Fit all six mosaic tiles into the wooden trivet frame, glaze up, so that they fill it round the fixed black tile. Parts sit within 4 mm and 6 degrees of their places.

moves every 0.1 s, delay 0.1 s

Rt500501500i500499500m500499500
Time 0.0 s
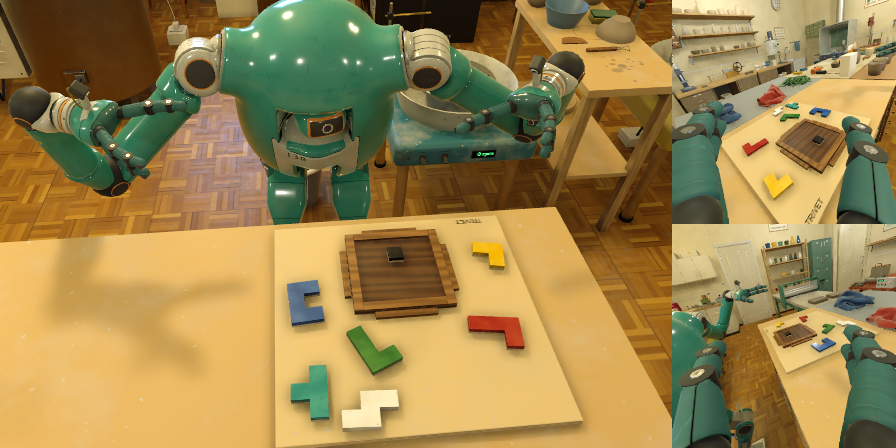C546 R424629427597507475475514404126t500425646i512574647m488574647e370692475 L567629426436507423426523563126t500575645i512426647m488426647e614685516

R504500494502502503500t500509500i500491500m500491500
R511499484506506508500t500512500i500488500m500488500
R516498476510510512500t500511500i500489500m500489500
R517499473512512515500t500508499i500490499m500490499
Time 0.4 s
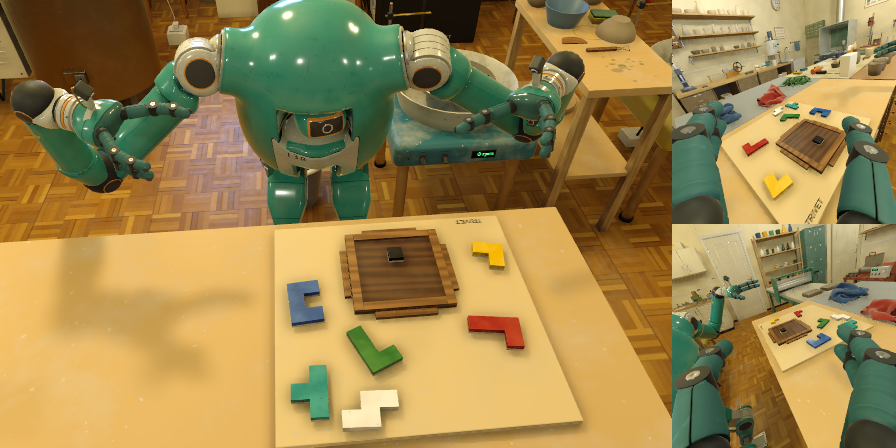C546 R427629422594516470468518407112t500435646i512564647m488564647e367688474 L566629426436507423426523563126t500575645i512426647m488426647e614685516

R515500472512513516500t500507500i500489500m500489500
R512501471512515516500t500506500i500489500m500489500
R508504472512516516500t500506500i500488500m500488500e486447488
R505507474511517515500t500507500i500489500m500489500
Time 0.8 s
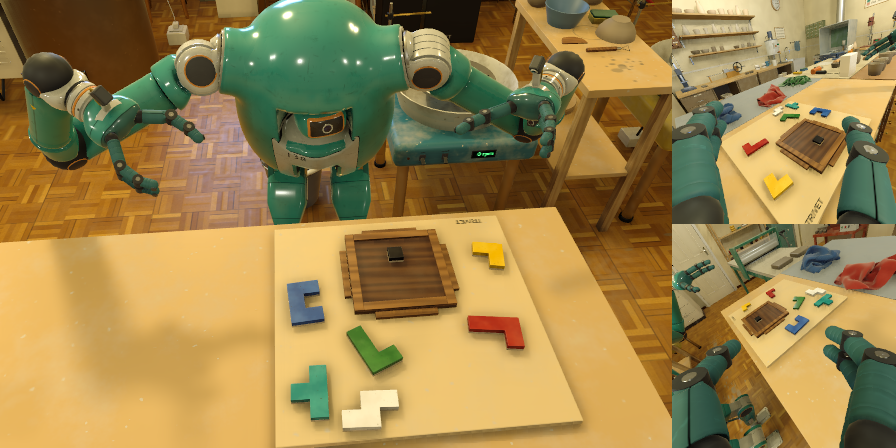C546 R433630411582540460448523418094t500442646i512553647m488553647e357667469 L567629426436507423426523563126t500575645i512426647m488426647e614685516

R503511476511517515500t500508500i500489500m500489500
R500514478510517515500t500508500i500488500m500488500
R497516480509518515500t500508500i500488500m500488500
R495518482509519515500t500509500i500494500m500494500
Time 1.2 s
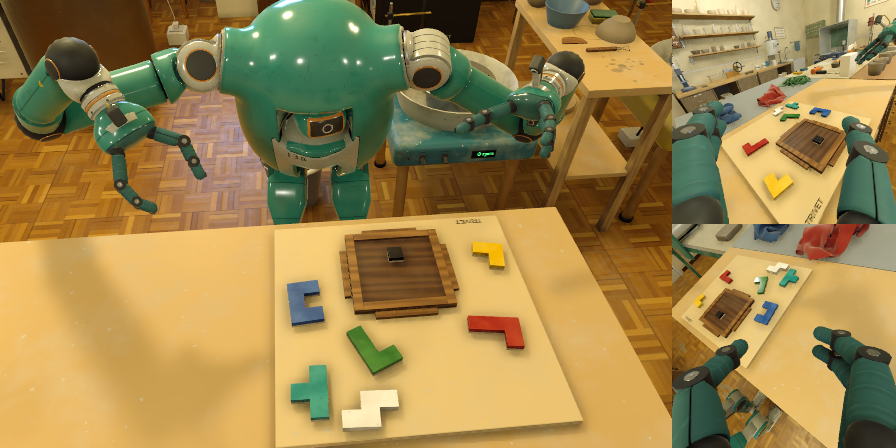C546 R433636399555567450422520440070t500452646i512538647m488538647e354645465 L567629426436507423426523563126t500575645i512426647m488426647e614685516

R494519484508519515500t500509500i500495500m500495500
R492521486507518515500t500509500i500496500m500496500
R492520489506517514500t500503500i500499500m500499500
R493517492505516512500t500504499i500495499m500495499
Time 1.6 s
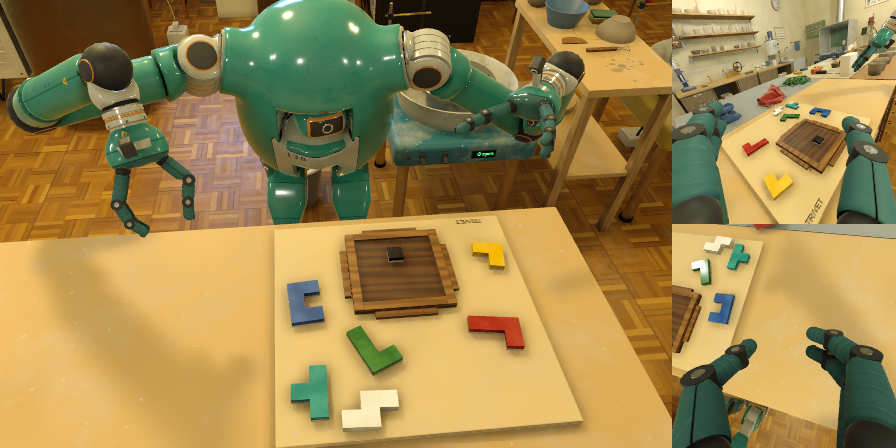C546 R430645392524582448406506466053t500462646i512532647m488532647e359635456 L567629426436507423426523563126t500575645i512426647m488426647e614685516

R494513494503513510500t500504500i500499500m500499500
R495511496502511509500t500505500
R496507498502507506500t500505500
Rt500504499i500496499m500496499
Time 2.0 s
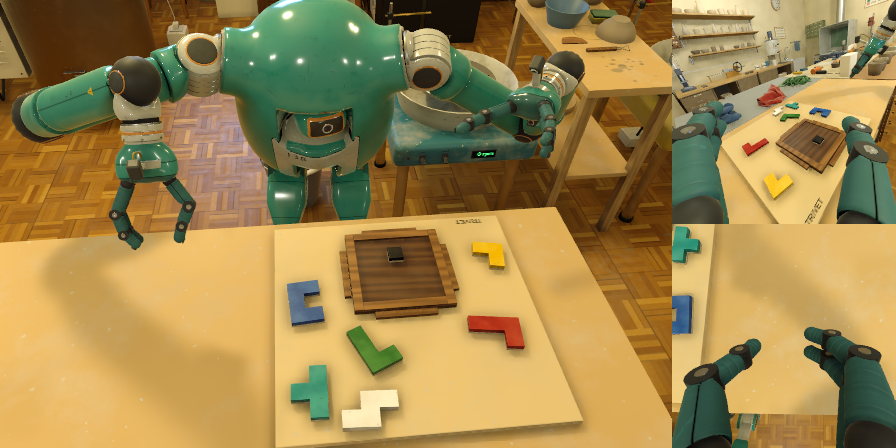C546 R427650390502586450401493485047t500466646i512530647m488530647e365634448 L567629426436507423426523563126t500575645i512426647m488426647e614685516

Rt500502500i500500499m500500499
Ri500501500m500501500
Ri500502500m500502500
B502502504
B506508515
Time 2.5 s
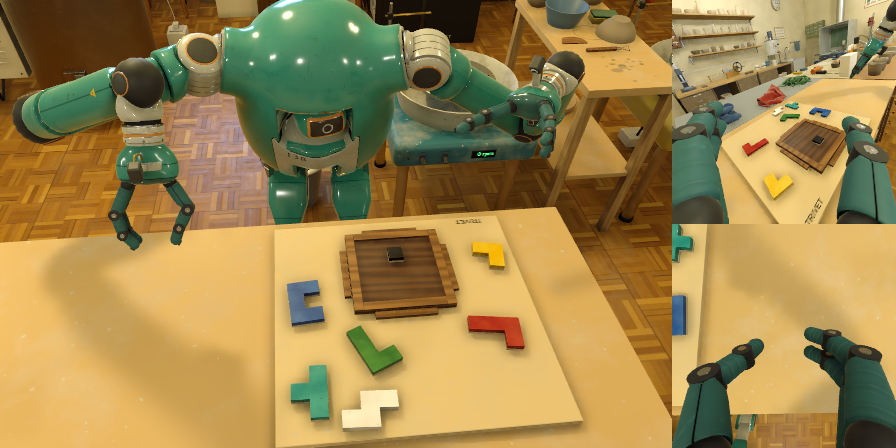C546 R426651390501587450401493485045t500469646i512530646m488530646e366634448 L567629426436507423426523563126t500575645i512426647m488426647e614685516

B511516529
B516523541
B520529550
B522532556
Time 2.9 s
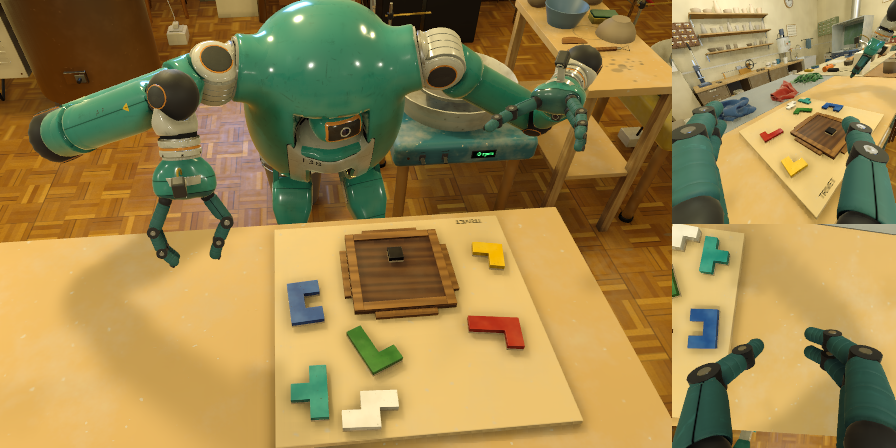C546 R448651380506587450403493476045t500469646i512530646m488530646e379634434 L584629429444507417420523556126t500575645i512426647m488426647e620685522

B522533559
B521532557
B519528551
B516522541
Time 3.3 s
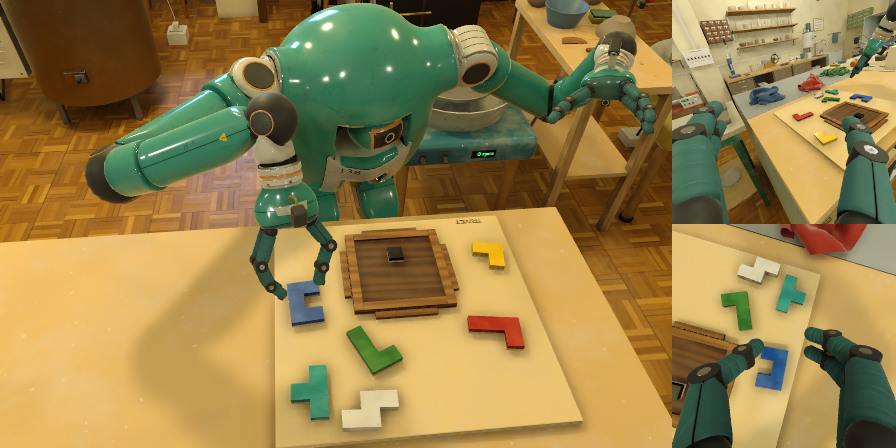C546 R489651367514587452409493459045t500469646i512530646m488530646e411634409 L614629439460507409412522541126t500575645i512426647m488426647e634685537

B511516529
B506508515
hold
hold
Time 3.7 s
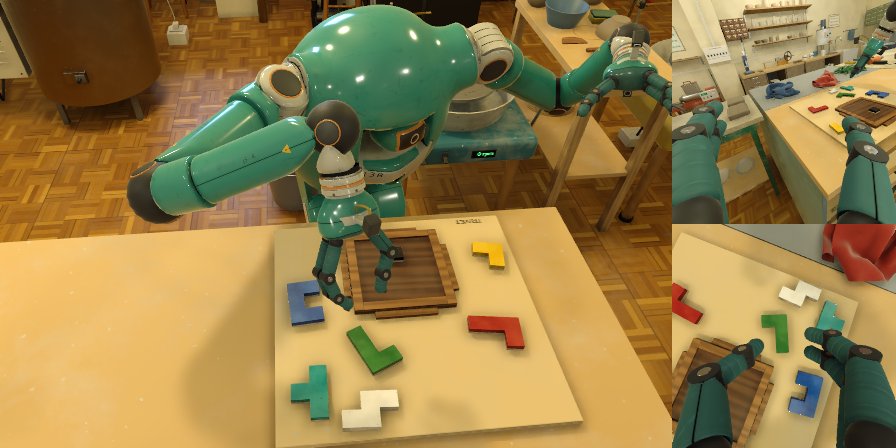C546 R507651364518587453412492453045t500469646i512530646m488530646e430634397 L627629445466507406409522534126t500575645i512426647m488426647e640685546

hold
hold
hold
hold
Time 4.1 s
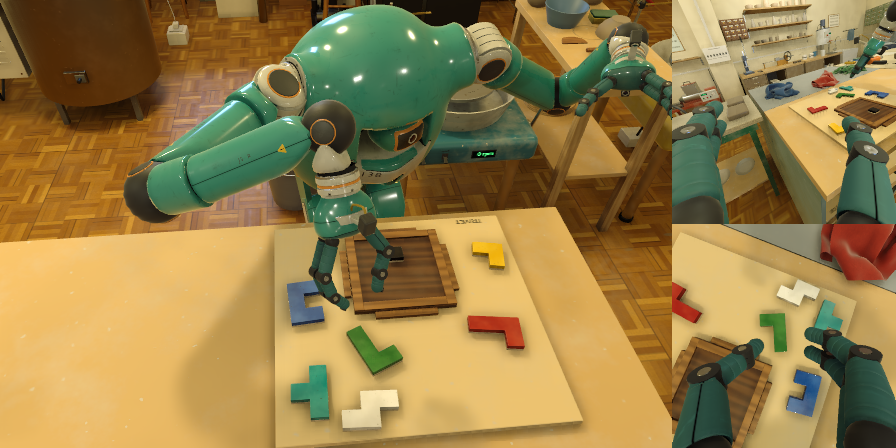C546 R506651364518587453412493453045t500469646i512530646m488530646e429634397 L626629445466507406409523534126t500575645i512426647m488426647e639685546

hold
R502510497507500502500e506499497
R505521493514500505500e511498494
R506528489518500507500e516495492
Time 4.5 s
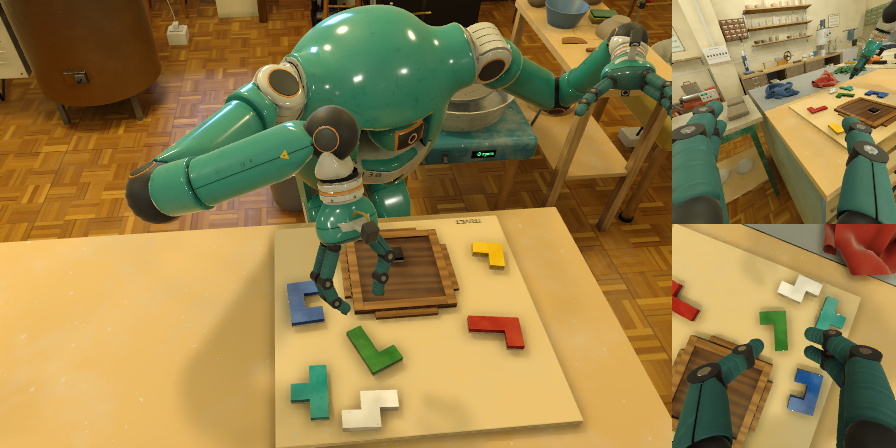C546 R506652363517589457412494453045t500469646i512530646m488530646e430634397 L626629445466507406409523534126t500575645i512426647m488426647e640685546

R506530488519500508500e522497490
R506530489519501507500e523499490
R506527491517501506500e523499491
R504522492514500505500e519500493
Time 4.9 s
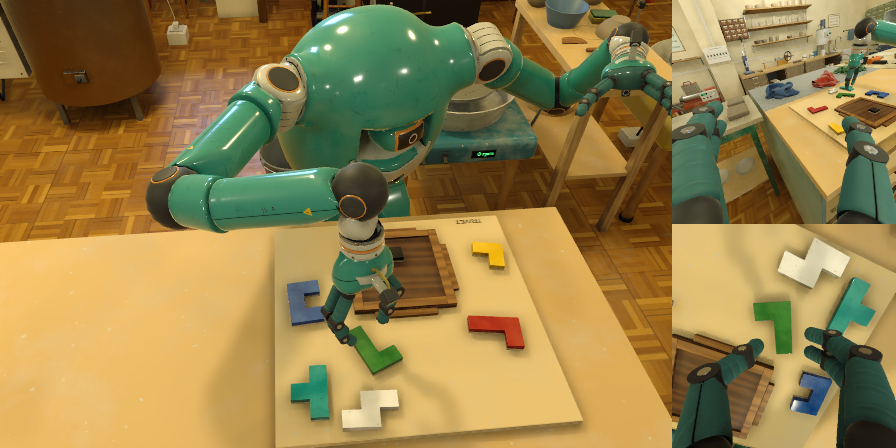C546 R509665359506598484412498452045t500469646i512530646m488530646e439633393 L626629445466507406409523534126t500575645i512426647m488426647e640685546

R503516494510500504500e515498495
R502510497506500503500e510498497
hold
hold
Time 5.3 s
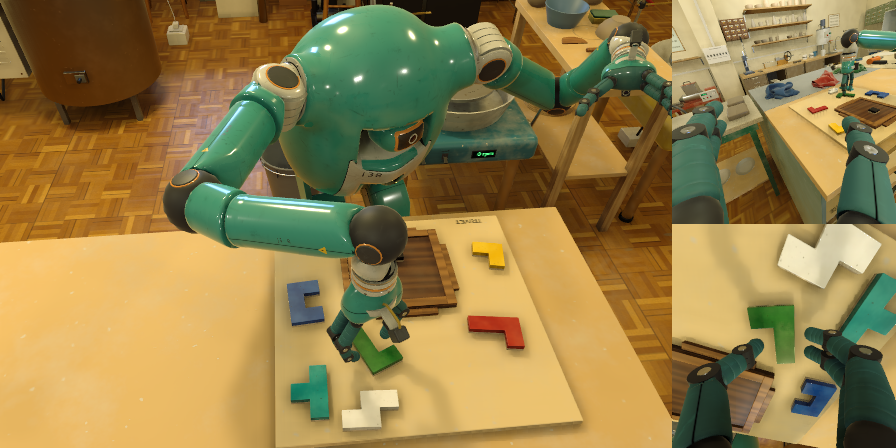C546 R510673357500600501413500452045t500469646i512530646m488530646e446633390 L626629445466507406409523534126t500575645i512426647m488426647e640685546

hold
R499506499499501499500t500505500i500496500m500496500
R499513499
R500513500i500496500m500496500
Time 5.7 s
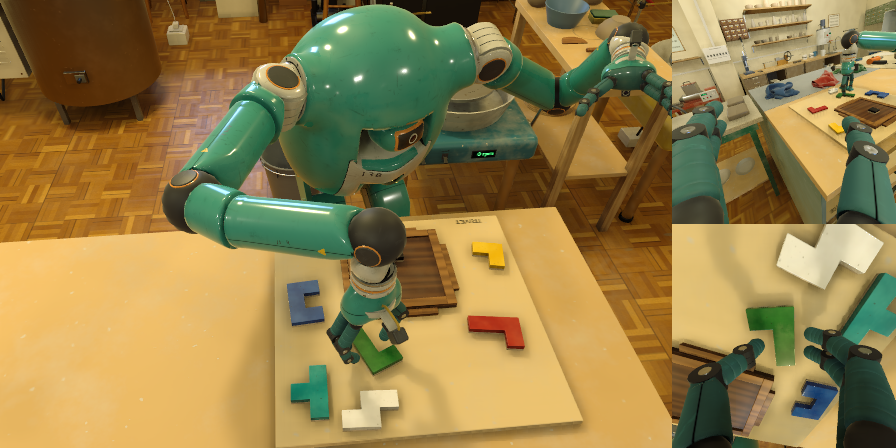C546 R510675357500600500412500452041t500471646i512529646m488529646e446633391 L626629445466507406409523534126t500575645i512426647m488426647e639685546

R501509500t500503499
R500505500t500507498i500495499m500495499
Rt500502499i500499500m500499500
Rt500505499i500496499m500496499
